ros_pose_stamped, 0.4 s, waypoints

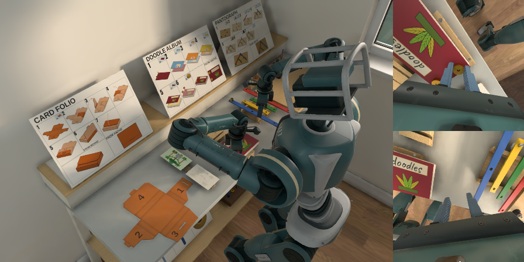R 368 -241 136, 1 0 -100, 51 -86 0, 38. L 322 6 69, 0 0 -100, -64 77 0, 25. Base. Camera -209 847 1156, 48 -54 -69, -74 -67 1
right_pose: {position: {x: 0.3677, y: -0.2405, z: 0.1359}, orientation: {x: -0.965, y: -0.263, z: -0.003, w: 0.000}}
right_gripper: {position: 0.0381}
left_pose: {position: {x: 0.3221, y: 0.0056, z: 0.0687}, orientation: {x: 0.337, y: -0.941, z: -0.002, w: 0.001}}
left_gripper: {position: 0.0249}
base: {forward: 0.0000, left: 0.0000, turn_left: 0.000}

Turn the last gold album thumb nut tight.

right_pose: {position: {x: 0.3678, y: -0.2404, z: 0.1361}, orientation: {x: -0.965, y: -0.263, z: -0.003, w: 0.000}}
left_pose: {position: {x: 0.3221, y: 0.0057, z: 0.0677}, orientation: {x: -0.107, y: -0.994, z: 0.000, w: 0.004}}
left_gripper: {position: 0.0004}
